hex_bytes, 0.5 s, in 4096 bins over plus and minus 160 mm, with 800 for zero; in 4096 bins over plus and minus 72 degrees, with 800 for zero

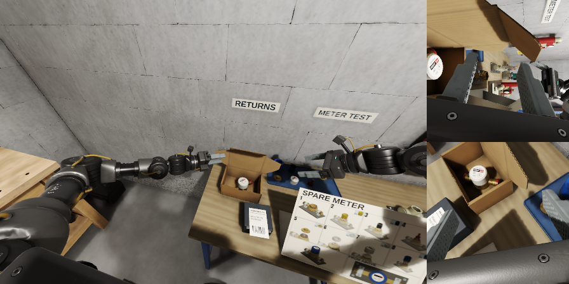R 375 441 389, -57 66 48, 63 -3 78, 97. L 36 499 487, 93 15 33, 25 -92 -29, 46. Base. Head 14 39. Camera 733, 0 63 78, 100 0 0

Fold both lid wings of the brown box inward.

9199A1C508D86D175795D9A97A17438F5624B27949800800800800800
